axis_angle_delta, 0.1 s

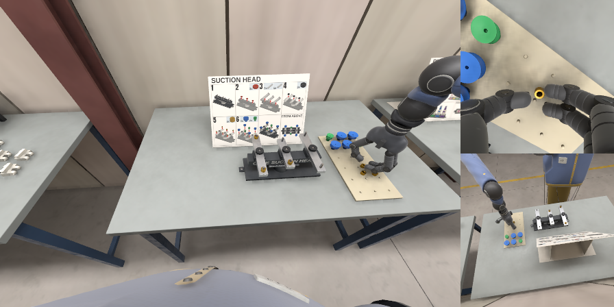R 632 -464 28, -1 -1 -100, -72 -70 1, 17, tips 0 -20 158, 15 19 160, -15 19 160. Base. Camera 132 5 576, 65 11 -75, 16 -99 -1

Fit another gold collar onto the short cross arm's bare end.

position: 0.0 0.0 -1.0; rotation: -0.36 -0.93 0.09 0.1; gripper: 1.7; thumb: 0.0 0.1 0.0; index: 0.0 0.0 0.0; middle: 0.0 0.0 0.0
